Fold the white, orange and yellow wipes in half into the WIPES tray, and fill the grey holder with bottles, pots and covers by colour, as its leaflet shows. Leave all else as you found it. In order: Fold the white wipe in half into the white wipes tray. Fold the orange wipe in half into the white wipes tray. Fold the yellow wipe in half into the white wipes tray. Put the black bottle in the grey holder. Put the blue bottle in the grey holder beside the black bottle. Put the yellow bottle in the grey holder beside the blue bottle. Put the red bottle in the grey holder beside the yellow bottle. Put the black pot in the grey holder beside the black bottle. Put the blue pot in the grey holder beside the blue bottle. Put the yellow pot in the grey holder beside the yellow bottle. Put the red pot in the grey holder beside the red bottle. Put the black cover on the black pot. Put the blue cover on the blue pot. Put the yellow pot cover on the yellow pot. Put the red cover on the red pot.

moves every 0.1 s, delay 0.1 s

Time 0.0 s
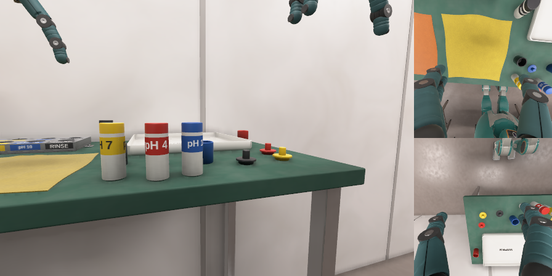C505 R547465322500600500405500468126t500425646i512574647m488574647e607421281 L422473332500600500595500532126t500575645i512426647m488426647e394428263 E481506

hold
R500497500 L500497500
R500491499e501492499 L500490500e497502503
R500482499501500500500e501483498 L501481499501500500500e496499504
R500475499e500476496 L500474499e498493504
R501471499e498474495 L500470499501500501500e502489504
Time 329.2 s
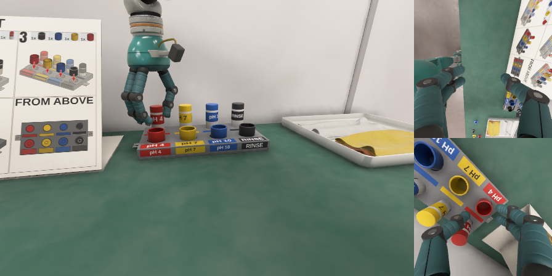C519 R474522354500600500445500417044t500469645i512530646m488530646e534465310 L425461282500600500481500598064t500541645i512460647m488460647e374431235 E488520

R522488493t500504500i500497500m500497500
R524491493t500502500
R526495492t500503500
R529498492t500500501i500501500m500500501
R531500491t500500501i500500501m500499500
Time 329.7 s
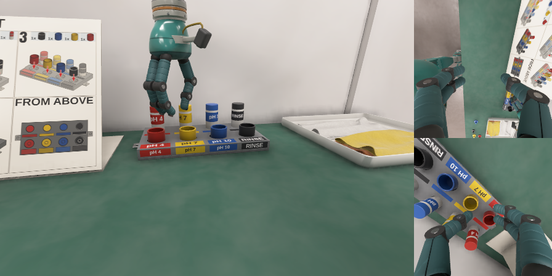C519 R486517350500600501445501416036t500473645i512526646m488526646e550463313 L425461282500600500481500598064t500541645i512460647m488460647e374431235 E488520

R533501491t500499500
R534500490i500499500
R536500489
R537501489499500500500
R539501489
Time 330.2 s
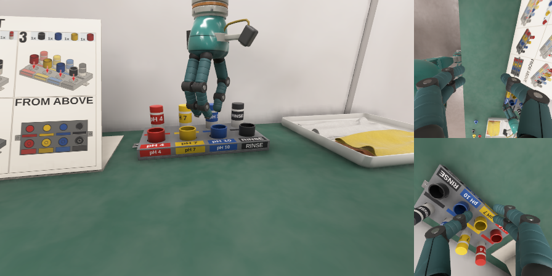C519 R504517345500600501445501416036t500472646i512526647m488526646e571463312 L425461282500600500481500598064t500541645i512460647m488460647e374431235 E488520

R540501489
R542502488
R543502488
R543501488t500501500
R544502487
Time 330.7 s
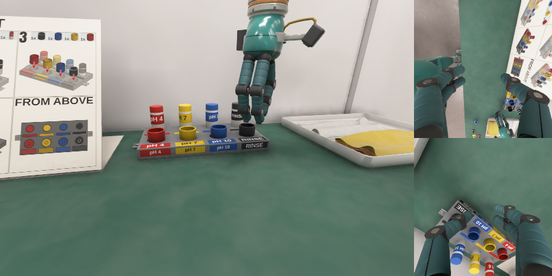C519 R525518339500600500445500417036t500472646i512525647m488526646e593462306 L425461282500600500481500598064t500541645i512460647m488460647e374431235 E488520

R545502487
R545502487
R546502487
R546503486
R546503486
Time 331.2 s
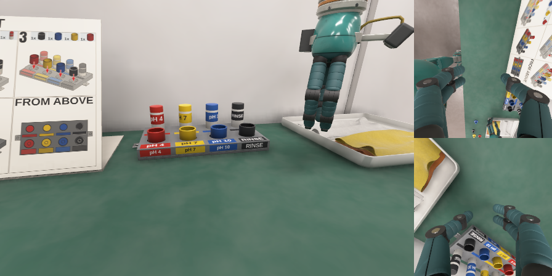C519 R550519331500600500445500416035t500473646i512525647m488526646e613459292 L425461282500600500481500598064t500541645i512460647m488460647e374431235 E488520

R546503487
R546503487
R545503487
R544503487
R544503487
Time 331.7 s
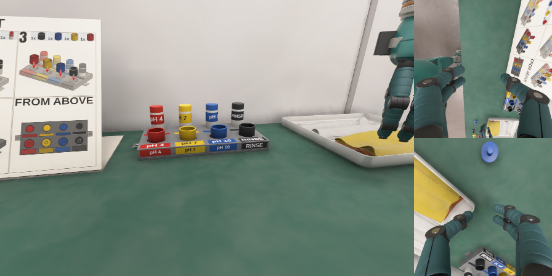C519 R574521324500600500445500416035t500473646i512525647m488526646e627452272 L425461282500600500481500598064t500541645i512460647m488460647e374431235 E488520

R543503487
R542503488
R540503489
R539503489
R537503489
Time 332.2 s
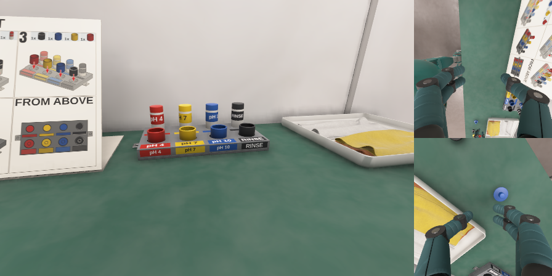C519 R597522317500600500445500416035t500473646i512525647m488526646e632442255 L425461282500600500481500598064t500541645i512460647m488460647e374431235 E488520

R536504489e502492480
R535505490
R533506491
R531506490499500500500
R529505491
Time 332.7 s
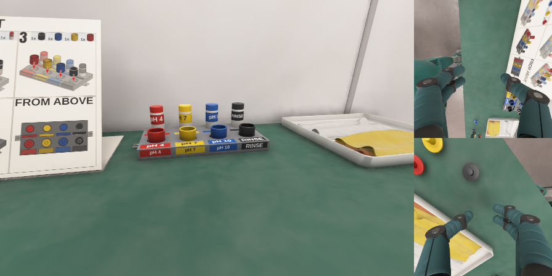C519 R616525311500600500445500417035t500473646i512525647m488526646e633437244 L425461282500600500481500598064t500541645i512460647m488460647e374431235 E488520

R528505492
R526505493
R523505493
R519504494
R511502496
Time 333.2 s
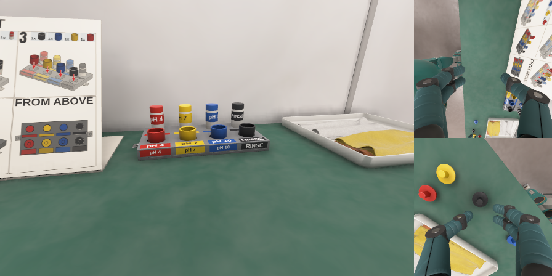C519 R630528307500600500445500416035t500473646i512525647m488526646e632435241 L425461282500600500481500598064t500541645i512460647m488460647e374431235 E488520

R504501499
hold
hold
R500504502
R500507503
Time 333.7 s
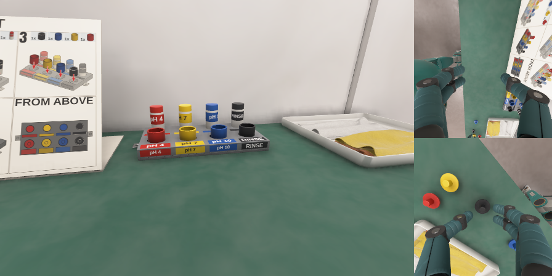C519 R633528306500600500445500416035t500473646i512525647m488526646e632435240 L425461282500600500481500598064t500541645i512460647m488460647e374431235 E488520

R501508504
R501508504t500504500i500496500m500496500
R500508502t500503500i500498500m500498500
R500507500t500506498i500495499m500496499
R500507500t500501500i500499500m500499500
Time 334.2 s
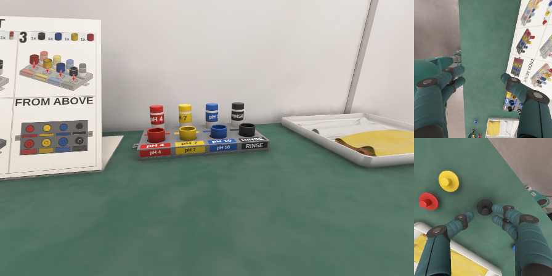C519 R633532308500600500445500416031t500476646i512523647m488523646e633437243 L425461282500600500481500598064t500541645i512460647m488460647e374431235 E488520

R500507500t500504499i500497499m500497499
R500507500t500500501i500499501m500499501
R500506500t500502500i500498500m500498500
R500504500t500499501i500500501m500500501
hold
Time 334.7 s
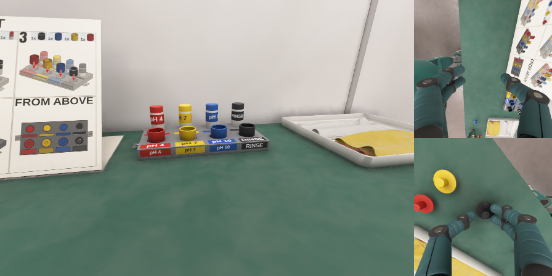C519 R633536308500600500445500416025t500479645i512521646m488521646e633438245 L425461282500600500481500598064t500541645i512460647m488460647e374431235 E488520

hold
hold
Rt500505500i500494500m500494500
hold
Rt500506500i500494500m500494500
Rt500505500i500494500m500494500
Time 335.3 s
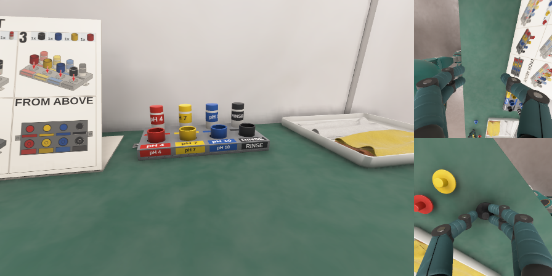C519 R633536308500600500445500416017t500482646i512516647m488517647e633438245 L425461282500600500481500598064t500541645i512460647m488460647e374431235 E488520

Rt500505500i500494500m500494500
Rt500505500i500494500m500494500
Rt500505500i500494500m500494500
Rt500500499i500496499m500496499
Rt500504498i500497498
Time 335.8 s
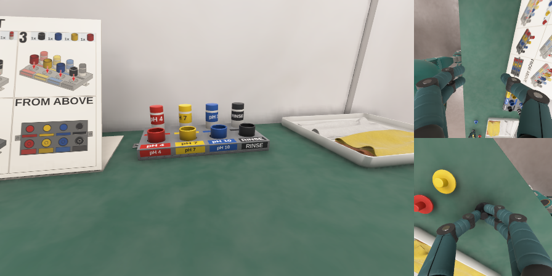C519 R633536308500600500445500416005t500488646i512509648m488510648e633438245 L425461282500600500481500598064t500541645i512460647m488460647e374431235 E488520

Rt500508496i500495497m500495497
Rt500511496i500494497m500494497
Rt500509496i500495498
Rt500508497i500495498m500493497
hold
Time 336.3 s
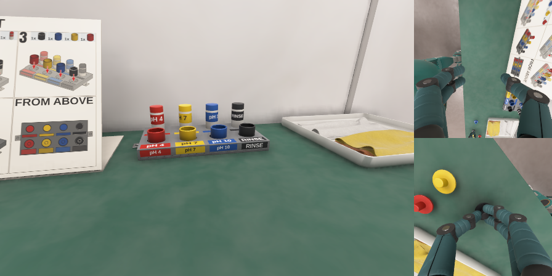C519 R633536308500600500445500416002t500490645i512508646m488510647e633438245 L425461282500600500481500598064t500541645i512460647m488460647e374431235 E488520

hold
R499492500
R499483501t500505498i500497499m500495498
R498478501
R495478502
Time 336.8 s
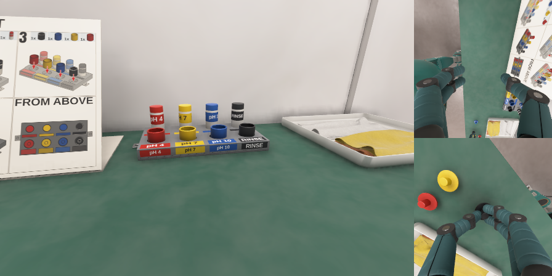C519 R633532308500600500445500416002t500490645i512508646m488510647e633437243 L425461282500600500481500598064t500541645i512460647m488460647e374431235 E488520

R491476505
R486475508
R481476510
R477480511e502505504
R475488513
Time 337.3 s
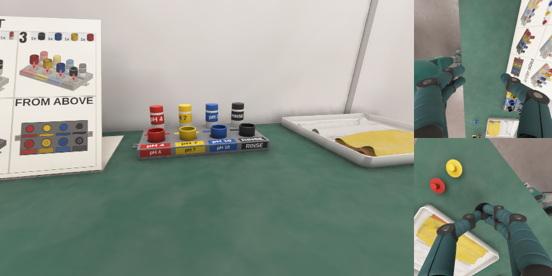C519 R626519311500600500445500416002t500490645i512508647m488510647e632435241 L425461282500600500481500598064t500541645i512460647m488460647e374431235 E488520

R474496514
R473500514
R471500514
R469500515
R467500516
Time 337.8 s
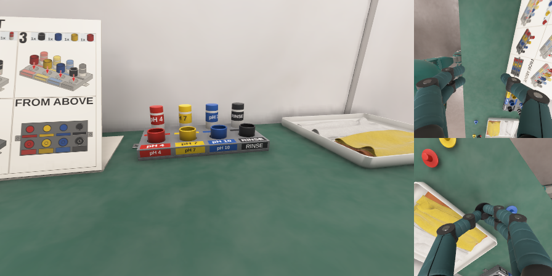C519 R611517319500600500445500416002t500490645i512508647m488510647e633439249 L425461282500600500481500598064t500541645i512460647m488460647e374431235 E488520

R466500518
R465501518
R464501519
R462500519
R461500519
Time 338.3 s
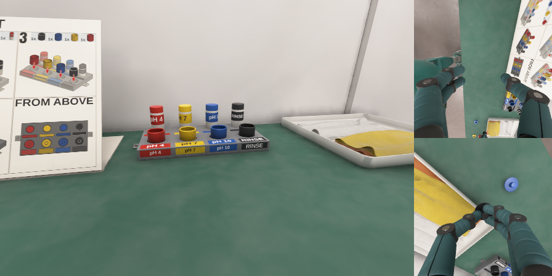C519 R593517329500600500445500416002t500490645i512508647m488510647e631447263 L425461282500600500481500598064t500541645i512460647m488460647e374431235 E488520

R461500520
R461500520501500500500
R460500520
R460500519e476510532
R461500519
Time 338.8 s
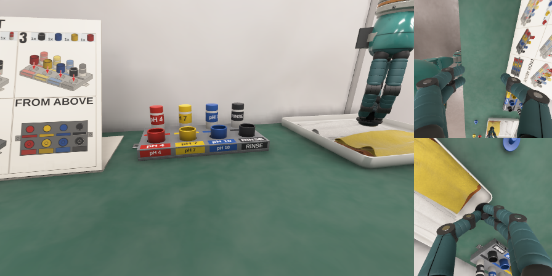C519 R572517339500600500445500416002t500490645i512508647m488510647e622456281 L425461282500600500481500598064t500541645i512460647m488460647e374431235 E488520

R462500519
R462501519
R463500518
R464500518
R466500517
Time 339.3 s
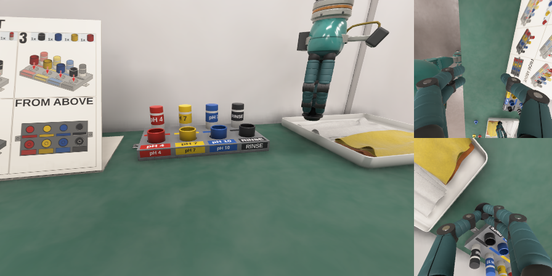C519 R551517350500600500445500416002t500490645i512508647m488510647e607461297 L425461282500600500481500598064t500541645i512460647m488460647e374431235 E488520

R468500516
R470500515
R471501514
R471501515m500494497
R472503514
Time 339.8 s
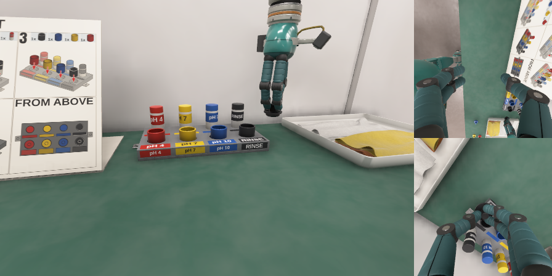C519 R535517358500600500445500416002t500490645i512508647m488510647e591464306 L425461282500600500481500598064t500541645i512460647m488460647e374431235 E488520

R475505512
R481508509
R488512506
R494514503
R498510501
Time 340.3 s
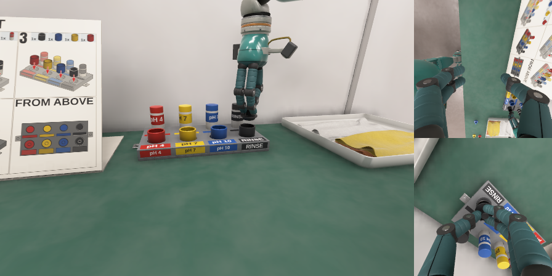C519 R525522363500600500445500416002t500490645i512508647m488510646e578466311 L425461282500600500481500598064t500541645i512460647m488460647e374431235 E488520

hold
hold
hold
R501502500
R501504500
R500504500
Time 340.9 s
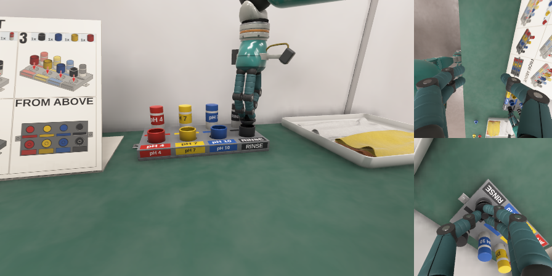C519 R524524364500600500445500416002t500490645i512508647m488510646e578468311 L425461282500600500481500598064t500541645i512460647m488460647e374431235 E488520

R500503500
R500503500
R500503500
R500502500
R500502500
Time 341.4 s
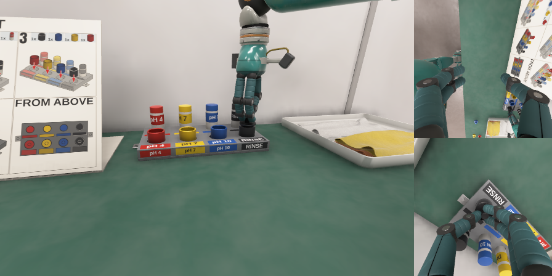C519 R524526364500600500445500416002t500490645i512508647m488510646e578469311 L425461282500600500481500598064t500541645i512460647m488460647e374431235 E488520

R500503500
R500504500
R500503500
R500503500
hold
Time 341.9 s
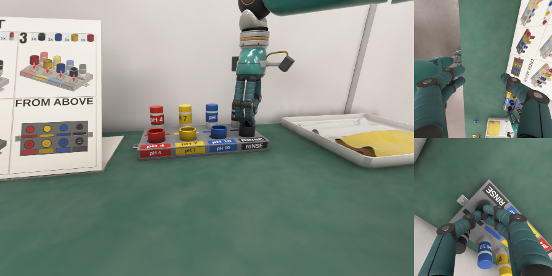C519 R524527364500600500445500416002t500489645i512508646m488509646e578469311 L425461282500600500481500598064t500541645i512460647m488460647e374431235 E488520

hold
R500503500t500507497i500496499m500493498
R500504500t500508496i500495498
R500505500
R500506500t500508497m500493497
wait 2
R500504500
R500503500
R500501500
R500500500
R500498500
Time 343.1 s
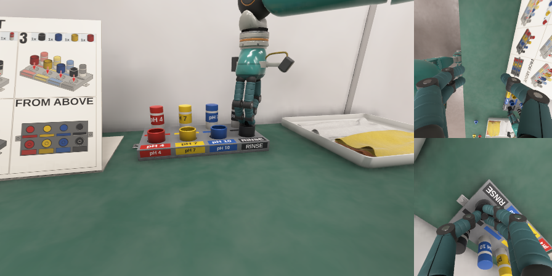C519 R524527364499600500445500416002t500490645i512507646m488509646e577469311 L425461282500600500481500598064t500541645i512460647m488460647e374431235 E488520

R500497500
hold
hold
Rt500505498i500498499m500495498
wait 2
R500501500
R500502500
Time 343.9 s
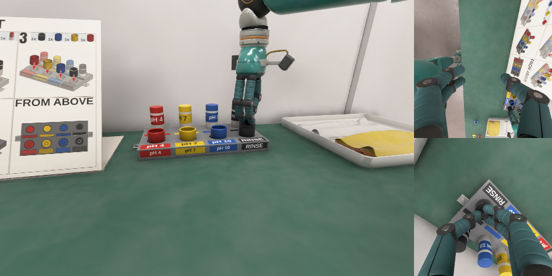C519 R524526364500600500445500416002t500490645i512508646m488509646e578469311 L425461282500600500481500598064t500541645i512460647m488460647e374431235 E488520

R500504500
R500504500
hold
Rt500506498i500496499m500494498
Rt500507497m500493498
Rt500508496i500495498m500493497
Rt500506498i500497499m500495498
R500501500t500502499i500499499m500498499
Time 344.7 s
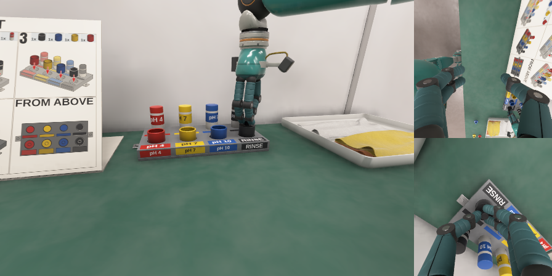C519 R524527364499600500445500416002t500489645i512508646m488509646e577469311 L425461282500600500481500598064t500541645i512460647m488460647e374431235 E488520

R500499500t500499500i500501500m500501500
Rt500498500i500502500m500502500
Rt500497500i500504500m500503500
Rt500496500i500505500m500504500
Rt500491500i500512500m500511500
Ri500510500m500509500
R500499500i500506500m500506500
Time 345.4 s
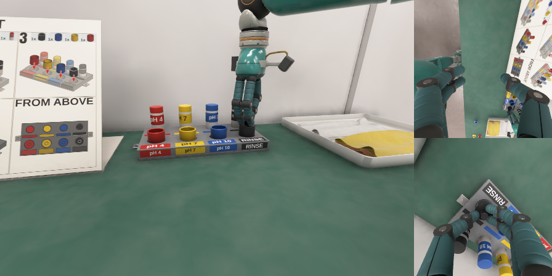C519 R524527364500600500445500416014t500484645i512515646m488515646e577469311 L425461282500600500481500598064t500541645i512460647m488460647e374431235 E488520

R500494500
R500488500
R500485500
R500486500
R500491500
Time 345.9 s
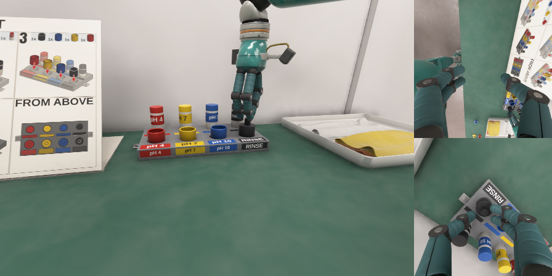C519 R524523364499600500445500416025t500478645i512521646m488521646e578467311 L425461282500600500481500598064t500541645i512460647m488460647e374431235 E488520

hold
hold
hold
R507497493t500495500i500504500m500504500
R515494487
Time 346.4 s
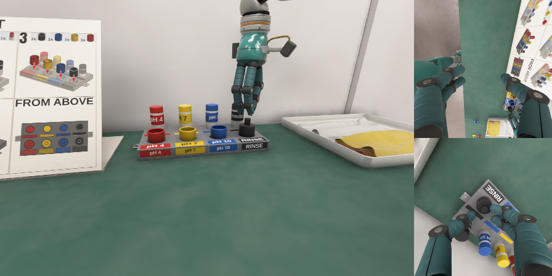C519 R525520363499600500445500416026t500478645i512521646m488521646e577466311 L425461282500600500481500598064t500541645i512460647m488460647e374431235 E488520

R521493483
R524494481
R526496478i500501500
R528499476
R531501474
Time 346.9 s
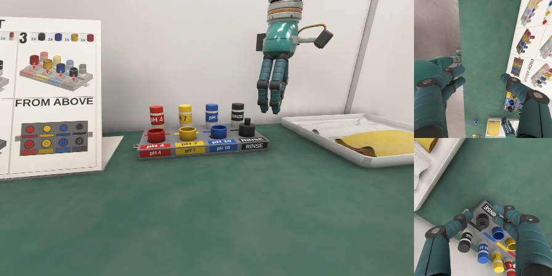C519 R537517353500600501445500416034t500474645i512525646m488525647e592464306 L425461282500600500481500598064t500541645i512460647m488460647e374431235 E488520

R533502473
R534503472e536490475
R535504471
R536504470
R537505470
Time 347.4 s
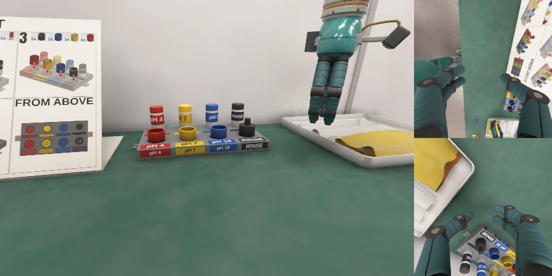C519 R555519338500600501445500416034t500474645i512525646m488525647e612460293 L425461282500600500481500598064t500541645i512460647m488460647e374431235 E488520

R536506470
R535507470
R534507471
R533506472
R531507474
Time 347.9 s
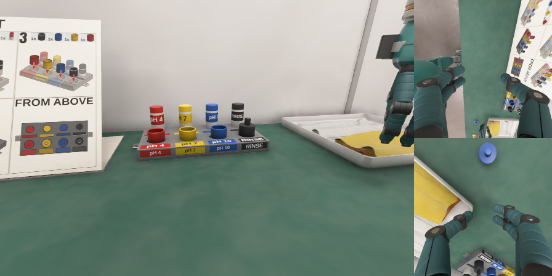C519 R573522322500600501445501416034t500474645i512525646m488525647e627453273 L425461282500600500481500598064t500541645i512460647m488460647e374431235 E488520

R529508476
R527510478
R525511480
R521510483
R517508485
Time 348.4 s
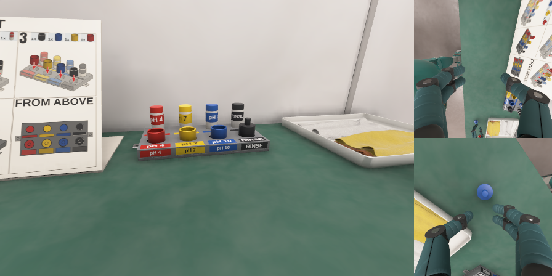C519 R588527309500600500445500416034t500474645i512525646m488525647e632443256 L425461282500600500481500598064t500541645i512460647m488460647e374431235 E488520

R510505491
hold
hold
hold
R502503499
